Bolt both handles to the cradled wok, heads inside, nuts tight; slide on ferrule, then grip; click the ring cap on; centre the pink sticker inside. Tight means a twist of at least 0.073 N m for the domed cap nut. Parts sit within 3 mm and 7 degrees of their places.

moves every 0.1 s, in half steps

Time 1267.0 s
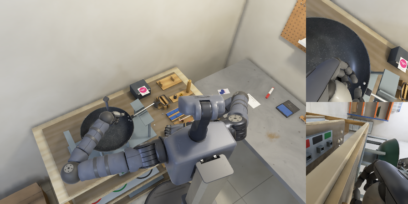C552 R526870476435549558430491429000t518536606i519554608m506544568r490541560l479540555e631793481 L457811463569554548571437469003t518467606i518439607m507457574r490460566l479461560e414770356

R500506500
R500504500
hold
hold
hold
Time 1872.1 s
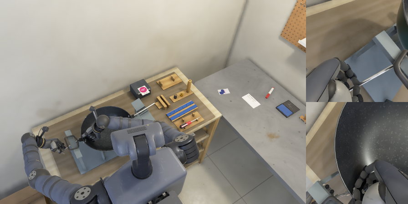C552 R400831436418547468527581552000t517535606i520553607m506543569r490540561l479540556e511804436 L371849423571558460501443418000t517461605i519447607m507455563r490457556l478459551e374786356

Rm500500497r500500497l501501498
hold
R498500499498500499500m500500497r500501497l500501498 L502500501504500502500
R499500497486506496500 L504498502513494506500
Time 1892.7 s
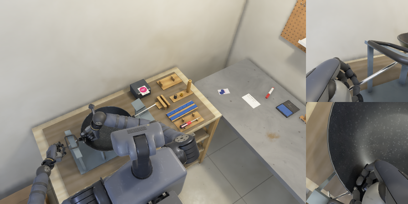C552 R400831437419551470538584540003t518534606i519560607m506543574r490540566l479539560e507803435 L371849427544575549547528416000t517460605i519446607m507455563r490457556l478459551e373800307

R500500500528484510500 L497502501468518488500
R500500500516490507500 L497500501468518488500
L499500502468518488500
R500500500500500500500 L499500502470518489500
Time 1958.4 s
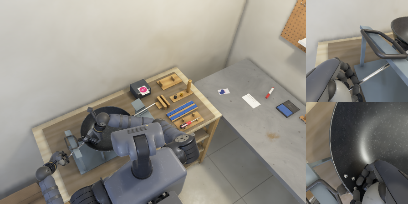C552 R405830428429549450523584549003t517533606i518560607m506543574r490541565l479540559e512802438 L380849411554580527550495414000t517459605i519444607m507455563r490457556l478459551e405826310

Rl500499501 L497500501473518481500
L497498501475518482500
L497498501475516482500
L499500502473516481500
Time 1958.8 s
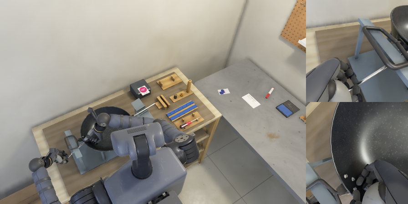C552 R405830428429549450522584550003t517533606i518560607m506543574r490540566l479539560e512802438 L380848410567574504536472411000t517459605i519444607m507455563r490457556l478459551e395822319

L499500502472518483500
L499500502474518484500
R498502499 L499500502475516482500
R497502497 L500500500475516482500
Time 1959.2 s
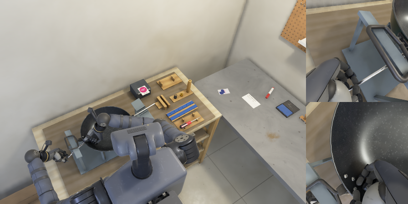C552 R405831428429549450522584550003t517533606i518560607m506543574r490540566l479539560e512802438 L380848410575563481520450415000t517459605i519444607m507455563r490457556l478459551e388816330

L500498500480514486500
Rt500500501i500500501
hold
Ri500501501
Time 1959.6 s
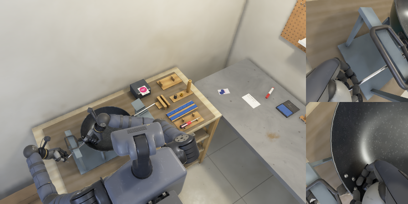C552 R405831428429549450522584550003t517534606i518560608m506543574r490540566l479539560e512802437 L380848410578556471511442419000t517459605i519444607m507455563r490457556l478459551e386813336

L500500500
R498502499
hold
hold
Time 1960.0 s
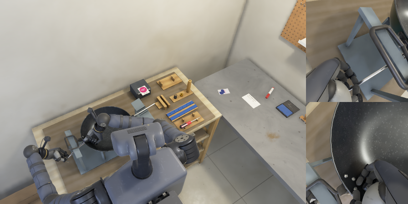C552 R405831428429549450522584550003t517534606i518560608m506543574r490540566l479539560e512802437 L380848410578556471512442419000t517459605i519444607m507455563r490457556l478459551e386813336

R497502497
Ri499501500
hold
Rt500499501
Rt500504500i500496500
hold
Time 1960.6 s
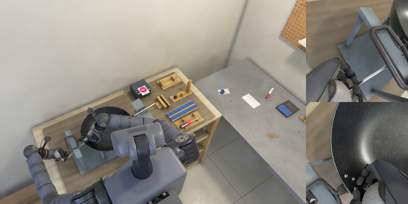C552 R405831428429549450522584550002t517534606i518560608m506543574r490540566l479539560e512802437 L380848410578556471512442419000t517459605i519444607m507455563r490457556l478459551e386813336

Ri500495500
Rt500498500i500495500
hold
Ri500496500
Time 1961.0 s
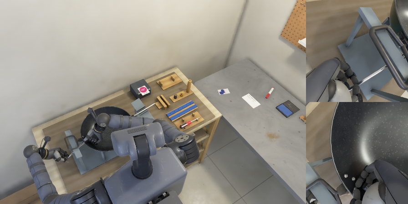C552 R405831428429549450522584550000t517535606i519555607m506543574r490540566l479539560e512802437 L380848410578556471512442419000t517459605i519444607m507455563r490457556l478459551e386813336

Rt501500500i500499500
Rt500503499i500498499m500500498r500500499l500501499
Rt501505498i501497498m500500497r500500497l501500497
Rt500504498m500500497l501501497
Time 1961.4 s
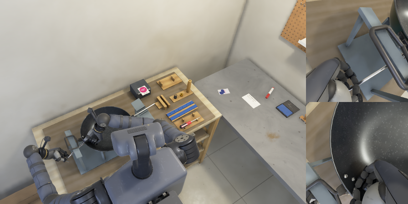C552 R405831428429549450522584550000t518535606i519554607m506543573r490540565l479539558e512802437 L380848410578556471512442419000t517459605i519444607m507455563r490457556l478459551e386813336

Rt501505498i501496498m500500497r500500497
Rt500505498m500500497r500500497l501500498
Rm500500497l500500498
Rm500500497r500500497l500500498
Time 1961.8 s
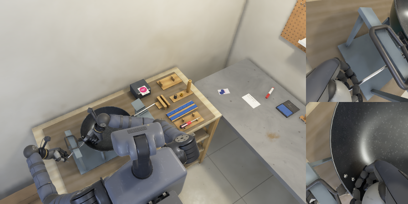C552 R405831428429549450522584550000t518535606i519554607m506544569r490540561l479540555e512802437 L380848410578556471512442419000t517459605i519444607m507455563r490457556l478459551e386813336

hold
Rm500500497r500501497l500501498
hold
R497500497495504496500m500500497r500501498l500501498 L498500499505498502500
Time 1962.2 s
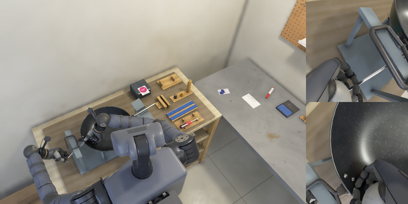C552 R405831428429549450522584550000t518535606i519554607m506544565r490541558l479541553e512802437 L380848410578556471512442419000t517459605i519444607m507455563r490457556l478459551e386813336

R497500497485510489500e484490502 L499500497517490510500
R497500497478514486500m500501498r499501498l500501498 L501500498525484518500
R497500497475516482500 L502498496527482519500
R497500497475516482500 L500498496527484519500
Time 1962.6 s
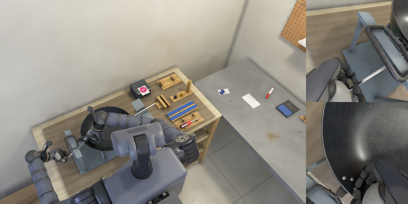C552 R405831428429549449535587535000t517535606i519554607m506544563r490542556l478542551e508801437 L380848410573567488525457413000t517459605i519444607m507455563r490457556l478459551e390818326

R497500497475516482500 L501500498525484518500
R497500497475516482500 L501500498525484518500
R496500498475516482500 L501500498528484517500
R497500497475516482500 L501500498527482519500
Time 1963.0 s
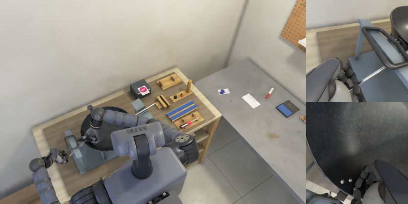C552 R405831428429549449549586514000t516535606i519554607m506545563r490542556l478542551e503799436 L380848411563577511541479411000t517459605i519444607m507455563r490457556l478459551e397823315

R497500497475516482500 L501500498527482519500
R496500498475516482500 L501500498527484519500
R496500498475516482500 L501502498525484518500
R497500497480514486500 L503502499525484518500
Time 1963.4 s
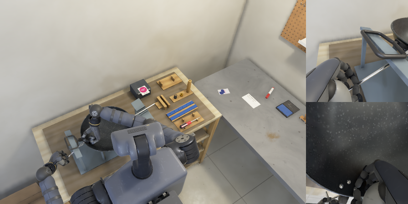C552 R405830427430549448561579493000t516535606i519554607m506545563r490542556l478542551e499798434 L379848411549581533553503415000t517459605i519444607m507455563r490457556l478459551e407827307

L503502499527484519500
L501500498527484519500
L501500498527482519500
L501502498527482519500
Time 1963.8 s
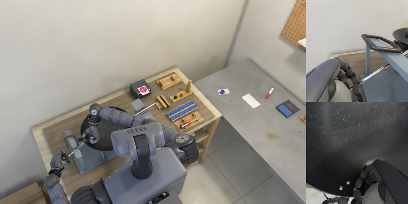C552 R405830427429549449562577487000t516535606i519554607m506545563r490542556l478542551e498798434 L379848412532578554562527426000t517459605i519444607m507455563r490457556l478459551e420830301

L503502499527484519500
L503502499527484519500
Rt503505498r500501500 L503502499527484519500
L502502501527484519500
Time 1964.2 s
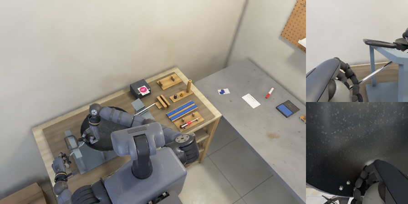C552 R405830427429549448562577487000t516535606i519554607m506545563r490542556l478542551e498798434 L379848412514568572564549441000t517459605i519444607m507455563r490457556l478459551e430831296

L502500501527482519500
L501498503527482519500
L500502500525482518500
L499504497520488514500
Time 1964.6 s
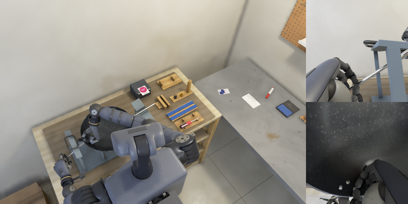C552 R405830427429549449562577487000t518535606i519553607m506545563r490543556l478542551e498798434 L378848413495554584563567461000t517459605i519444607m507455563r490457556l478459551e419826288

L499502497510494507500
L498500499
hold
hold
R497500501t501503499i500499500
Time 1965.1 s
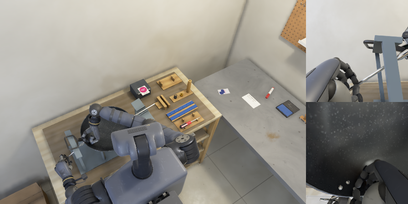C552 R405830427429549448562577487000t518535606i519553607m506545563r490543556l478542551e498798434 L378848413491550586562571466000t517459605i519444607m507455563r490457556l478459551e415824288

Rt499500500i500499500 L497500501498502499500
R499500502t500498500i500502500 L497500503488506492500
Rt500497500i500503500 L498496504480514486500
R502500501508494506500t501496500i500504500 L502494501477518483500e613540551
